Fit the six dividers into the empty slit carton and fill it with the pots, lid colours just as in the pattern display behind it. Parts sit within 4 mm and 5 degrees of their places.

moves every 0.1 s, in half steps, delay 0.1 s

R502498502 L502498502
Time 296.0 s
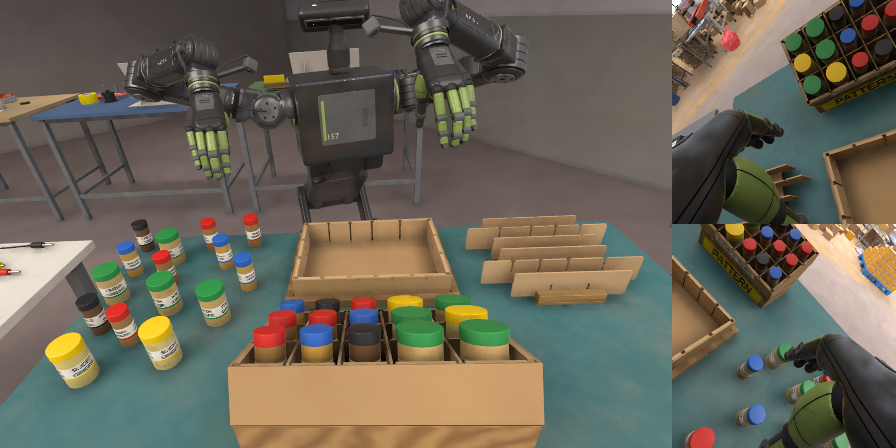C531 R438567431500600499520499402096t515488623i521606624m504606625r487607622l472604602e376536503 L541553411500600500479500598096t515512623i521394624m504394625r487393622l472396602e595535476

R502492502 L502492502
R502478502e500482500 L502480504e500482500
R500462504e500466500 L500462504e500464500
R500450502e500456500 L502450502e498454500
R502448502e502454502 L502448502e496454500
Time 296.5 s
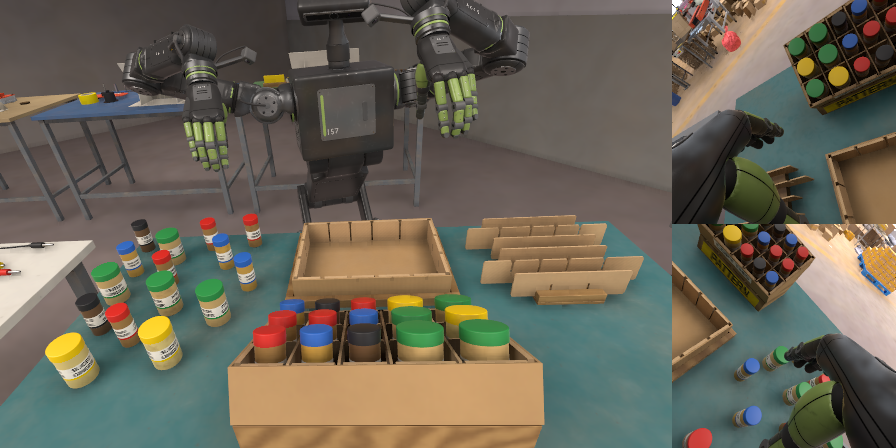C531 R438559431500600499520499402096t515488623i521606624m504606625r487607622l472604602e376530503 L541545411500600500479500598096t515512623i521394624m504394625r487393622l472396602e595529476

R502454502e500458500 L502454502e498460500
R502456504e500460500 L500456504e500460500
R502458504e498462500 L500460504e500460500
R502466502e498466498 L502468502e502464500
R502482502e496482498 L502484502e504478500
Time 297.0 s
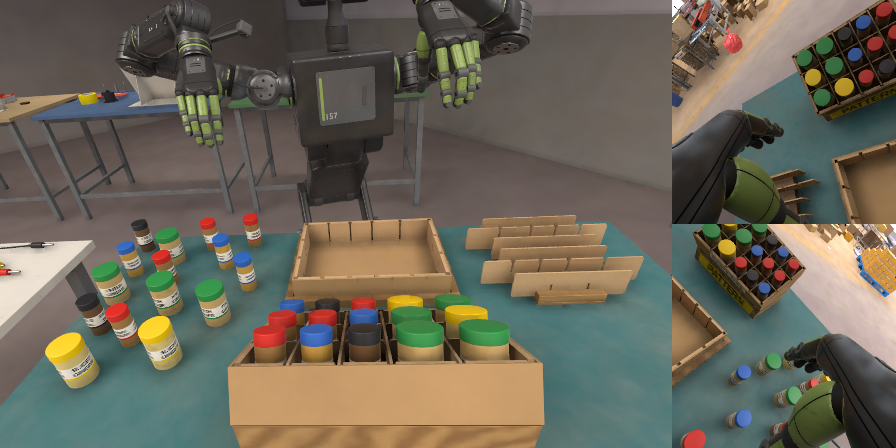C531 R438549431500600499520499402096t515488623i521606624m504606625r487607622l472604602e376519503 L541535411500600500479500598096t515512623i521394624m504394625r487393622l472396602e594518476

hold
hold
hold
hold
B500500499
